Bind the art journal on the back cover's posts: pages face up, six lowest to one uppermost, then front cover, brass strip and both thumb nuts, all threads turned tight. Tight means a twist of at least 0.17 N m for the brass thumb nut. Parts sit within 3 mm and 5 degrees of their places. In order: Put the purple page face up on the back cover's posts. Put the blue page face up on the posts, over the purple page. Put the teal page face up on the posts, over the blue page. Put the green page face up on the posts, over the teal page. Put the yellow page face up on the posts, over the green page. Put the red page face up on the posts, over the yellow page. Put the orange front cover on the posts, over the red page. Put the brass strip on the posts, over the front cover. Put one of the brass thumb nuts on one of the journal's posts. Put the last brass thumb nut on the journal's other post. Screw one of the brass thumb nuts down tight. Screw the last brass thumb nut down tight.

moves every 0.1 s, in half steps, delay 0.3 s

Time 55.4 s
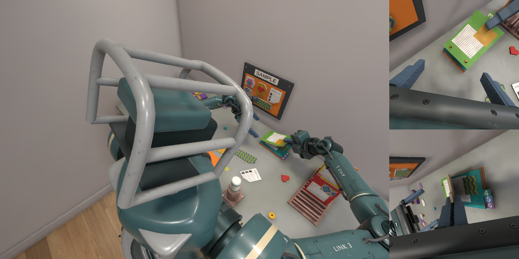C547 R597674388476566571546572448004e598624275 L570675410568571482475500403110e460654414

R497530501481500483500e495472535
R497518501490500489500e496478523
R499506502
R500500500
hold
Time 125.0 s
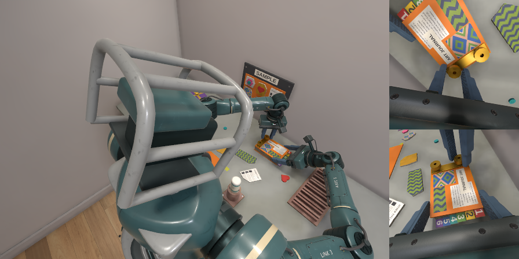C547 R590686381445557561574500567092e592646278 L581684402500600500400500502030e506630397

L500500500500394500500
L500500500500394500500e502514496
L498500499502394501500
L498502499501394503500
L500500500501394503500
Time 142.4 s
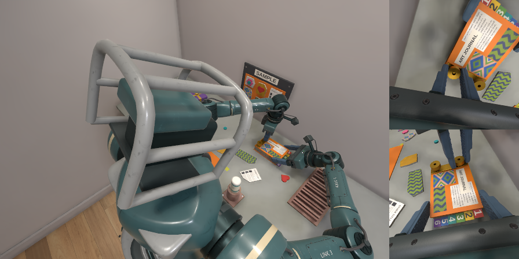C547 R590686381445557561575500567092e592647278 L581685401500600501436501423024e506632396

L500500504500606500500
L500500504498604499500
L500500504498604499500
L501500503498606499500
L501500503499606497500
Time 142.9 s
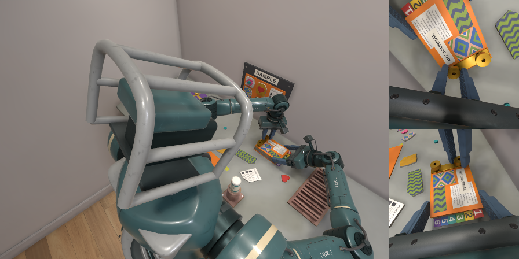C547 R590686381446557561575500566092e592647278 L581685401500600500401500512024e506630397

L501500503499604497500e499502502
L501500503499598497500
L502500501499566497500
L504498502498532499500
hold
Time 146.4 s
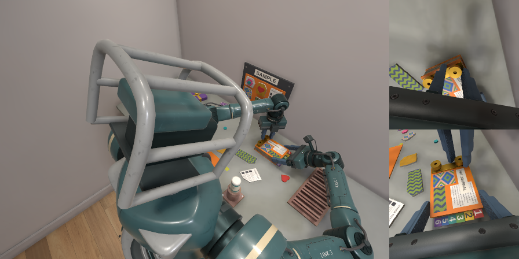C547 R590686381446557561575500566092e592647278 L581685401500600500599500513030e507637394

L500500500502402501500
L500500500502434501500
L499500502500476500489
L500500500500534500500
L500500500498582499500
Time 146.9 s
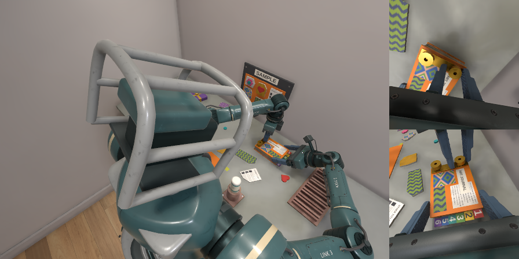C547 R590686381446557561575500566092e592647278 L581685401501600500548500588030e507639392

L499500497498602499500
L499500497498604499500e499496502
L499500497498606499494
L501500498498606499500
L501500498496606498500
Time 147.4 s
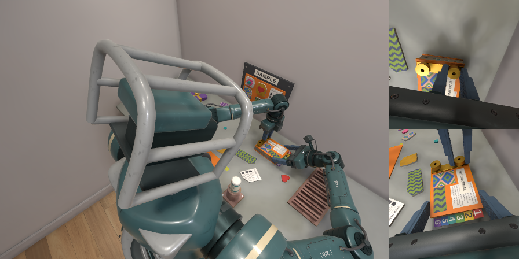C547 R590686381445557561575500567092e592647278 L581685402500600500586499550023e507638393

L499500497496606498500
L498500499496606498500
L498502499496604498500
L498502499496604498500
L498500499498606499500
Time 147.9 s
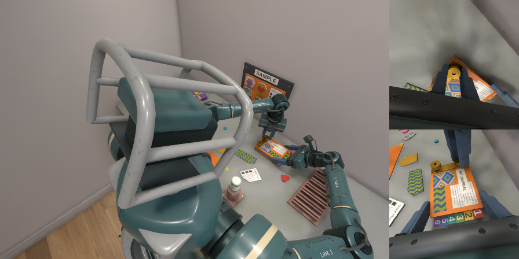C547 R590686381445557561574500567092e592646278 L581685402500600500593500463023e507635394

L498500499498604499500
L498500499496604498500e498500504
L498500499496606498500
L497500501496604500500
L499500502497604501500
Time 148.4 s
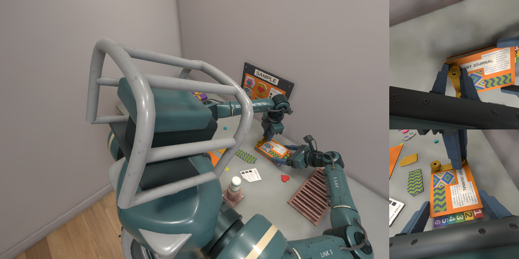C547 R590686381445557561574500567092e592646278 L581685401500600501510501400023e507633395

L499500502497604501500
L499500502496604498500
L499500502496606498500
L498500504498606499500
L500500504500604500500
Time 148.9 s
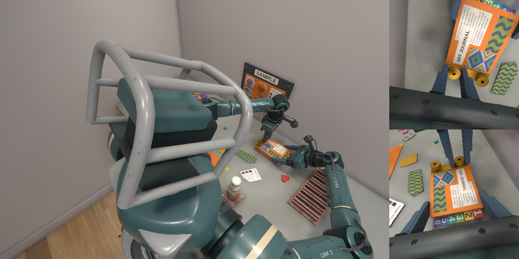C547 R590686381445557561575500566092e592646278 L581685401500600500422500438023e507631396

L501500503498604499500
L501500503498604499500
L501500503499606497500
L501500503499606497500
L501498503498604499500e501502498
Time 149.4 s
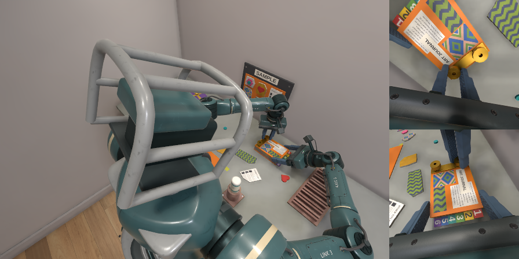C547 R590686381446557562575500566092e592647278 L581685401500600500405500532023e506630397

L504498502498598499500
L502498501498568499500
L502498501499532497500
hold
L502498501498502499500
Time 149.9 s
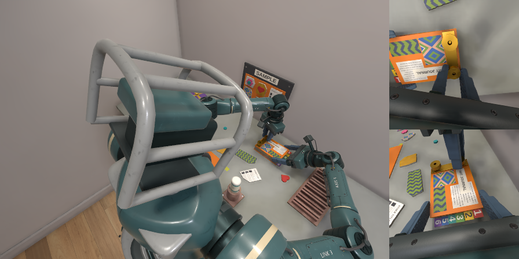C547 R590686381446557561575500566092e592646278 L581685401499600501470499595023e506629397

hold
hold
L500498500500456500510
L500498500500410500507
L501498498500396500500
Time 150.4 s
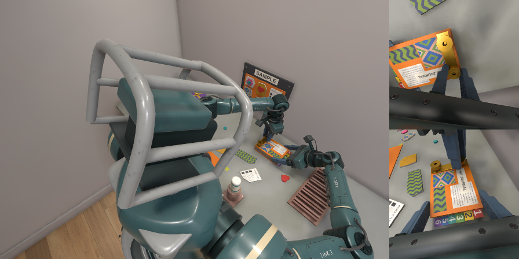C547 R590686381446557561575500566092e592646278 L581685401500600501478499598023e506629397

L500502500500394500500
L500502500500396500500
L500500500502396501500
L499500497501396503500
L499500497499396502500
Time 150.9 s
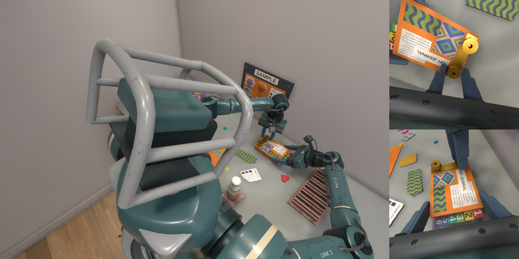C547 R590686381446557562575500566092e592647278 L581685401500600500418500558030e506629397

L500500500502394501500e497512497
L499500502502394501500
L500502500502396501500
L500500500502396501500
L501500498502394501500
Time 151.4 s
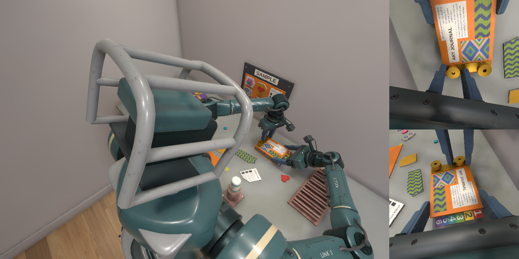C547 R590686381446557562575500566092e592647278 L581685401500600500411500454030e506631396

L500500500501394503500
L500500500501396503500
L500500500502396501500
L500500500502394501500e500512496
L500500500502394501500
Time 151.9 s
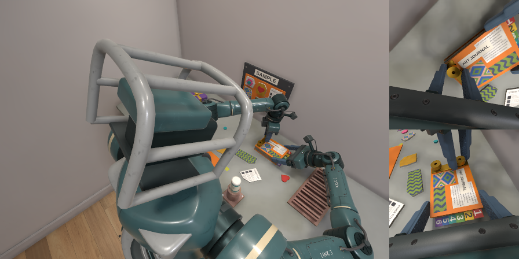C547 R590686381446557562575500566092e592647278 L581685401499600500490500400030e507632396

L501500498502396501500
L498500499502396501500
L498500499501396503500
L500500500501396503500
L500500500502394501500
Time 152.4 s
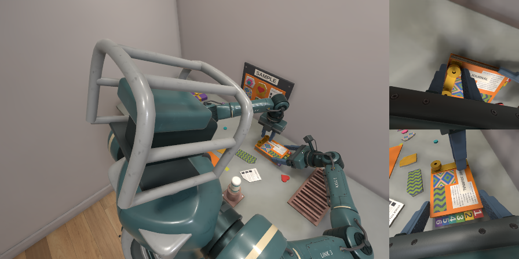C547 R590686381446557562575500566092e592647278 L581685401500600500578500438030e507635395

L500500500502394501500e501514492
L499502502501396503500
L500502500501396503500
L500500500502396501500
L501500498502402501500
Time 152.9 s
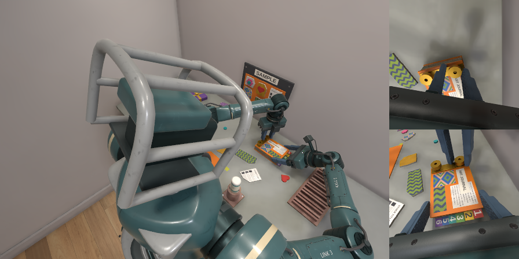C547 R590686381446557561575500566092e592647278 L581685401500600500595500532030e507637393

L501500498502434501500
L500500500500476500470
L499500502498534499500
L498500499498582499500
L498500499498604499500
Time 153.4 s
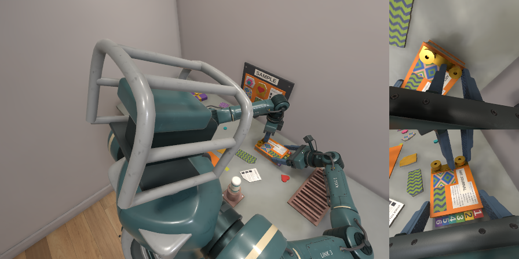C547 R590686381446557561575500566092e592647278 L581685401500600500544499590030e507639392

L500500500498608499500
L500500500498608499500
L500500500498606499500
L500500500496608498500e499498502
L500500500496608498500
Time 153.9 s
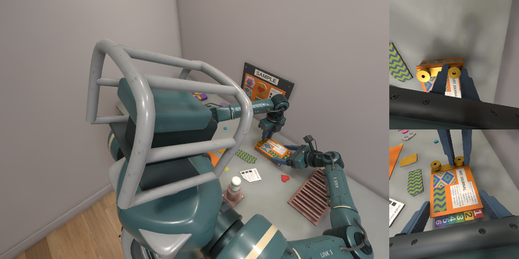C547 R590686381445557561575500567092e592646278 L581685401500600500596500530023e507637393

L500500500496606498500
L500500500496606498500
L500500500497608497500
L500500500497608497500
L501500498496608498500
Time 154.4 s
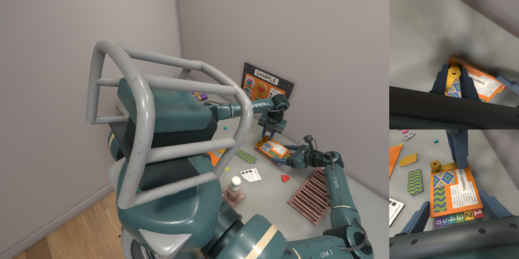C547 R590686381446557561575500567092e592646278 L581685401499600500576501434023e507635394

L501500498496608498500
L500500500495608498500
L500500500495608498500
L500500500496608500500
L500498500496610500500
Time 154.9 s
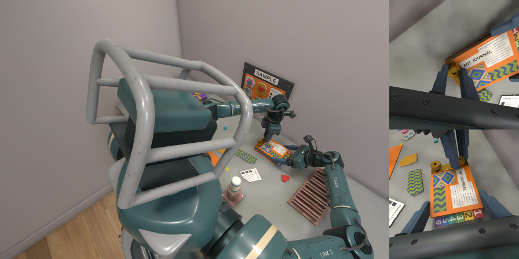C547 R590686381445557561575500566092e592646278 L581685401500600501483501401023e507633395

L500498500496610500500
L500498500497610501500
L500498500497608501500e502500495
L498500499497608501500
L498500499497600501500
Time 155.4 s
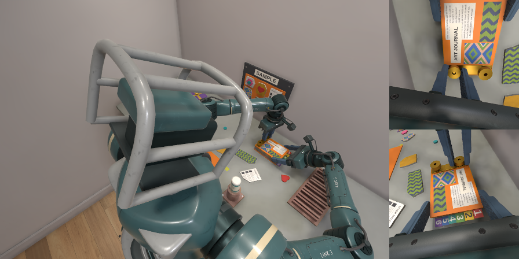C547 R590686381446557561575501566092e592646278 L581685401500600500408501462023e506631397

L498500499500586500500
L501500498500574500500
L498500499500564500500
L498500499500550500500
L500500500500538500500
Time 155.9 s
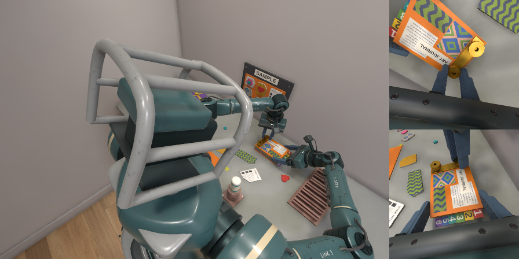C547 R590686381446557562575500566092e592646278 L581685402500600500409500541023e506630397

L500500500499524502500
hold
L498500499500504500500
hold
hold
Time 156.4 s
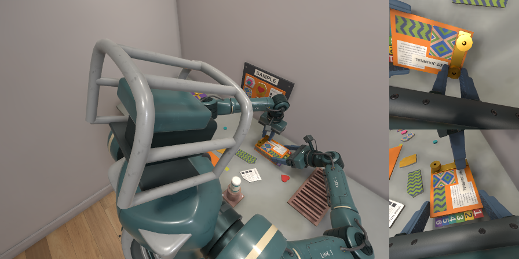C547 R590686381446557562576501566092e592646277 L581685401500600500432499574023e506629397

L500500500498536499500
L500500500498566499500
L500500500498566499500
L500500500498552499500
L500500500498530499500
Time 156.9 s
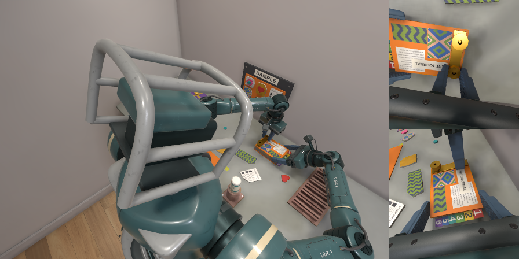C547 R590686381446557561575500566092e592646278 L581685401500600501446500584023e506629397

hold
L500500500500506500500
hold
L500500500500504500510
L500500500500502500509
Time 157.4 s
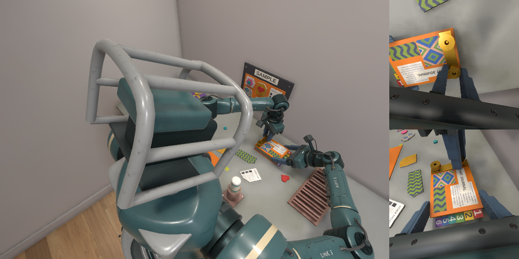C547 R590686381446557561575501566092e592646278 L581685401500600501473499596023e506628397

hold
hold
hold
hold
hold
hold
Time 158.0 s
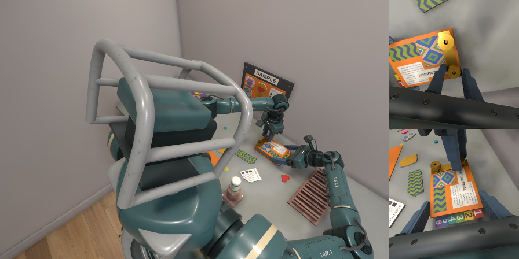C547 R590686381446557561575500566092e592646278 L581685401500600501474499597032e506628397

L500502500
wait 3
L497484497500488500500
L493470492500474500500
L484472486500468500500
L476484480500466500500
L468492474500466500500
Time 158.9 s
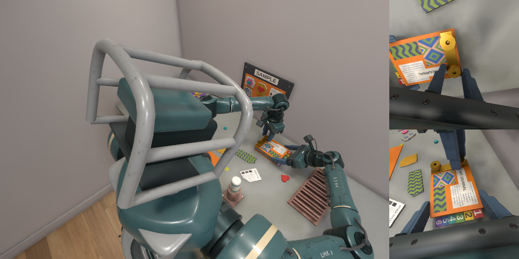C547 R590686381445557561575500566092e592646278 L580683401500600501468500595032e506628398

L465498471499466502500
L469504475499468502500
L478508481502470501500e485520509
L489506491500482500500
hold
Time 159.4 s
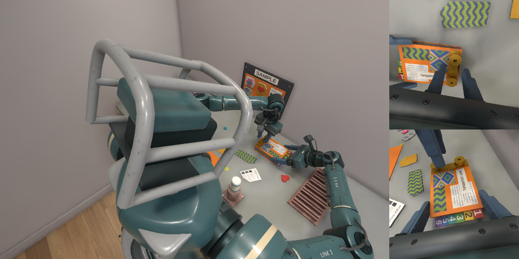C547 R590686381445557561575500566092e592646278 L573680394500600500440500580032e499629404

L500500500
hold
L500502500
L500506500
L501512498
L501516498
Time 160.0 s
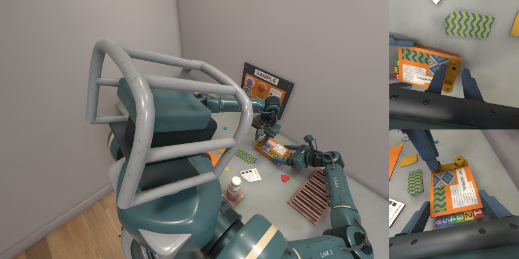C547 R590686381445557561575500566092e592646278 L570681392500600500431500573032e497632406

L500516500
hold
L500502500
hold
hold
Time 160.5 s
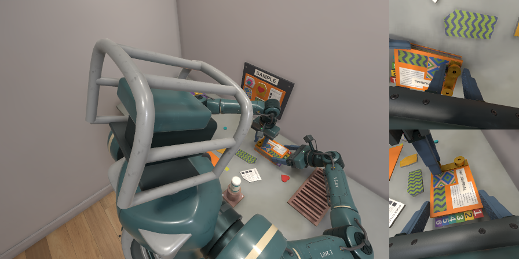C547 R590686381445557561575500566092e592646278 L570684392500600500432500573032e497633405

L500500500502454501500
L500500500502408501500
L500500500500394500500
L500500500500394500500
L500502500501394503500e501516492
L500502500501392503500
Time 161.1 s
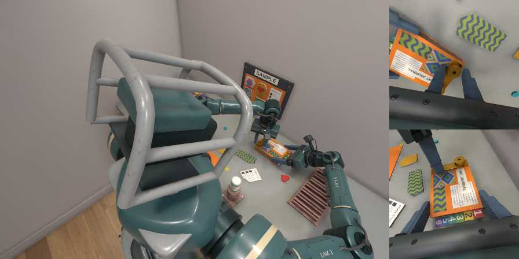C547 R590686381445557561575500566092e592646278 L570684392500600500407500536032e497634405

L500502500502392501500
L500500500502392501500
L500500500502394501500
L500500500502394501500e500520491
L500500500502392501500
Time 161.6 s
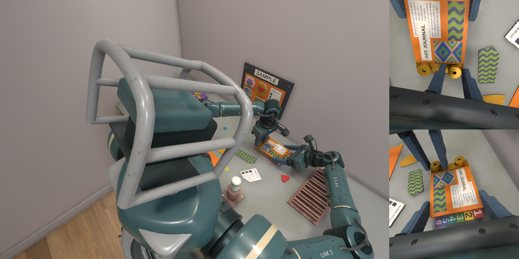C547 R590686381445557561575500566092e592646278 L570684392500600500420500440032e497638404

L501502498502394501500
L500502500502392501500
L500502500502394501500
L502500501502392501500e501502498
L500500500502394501500
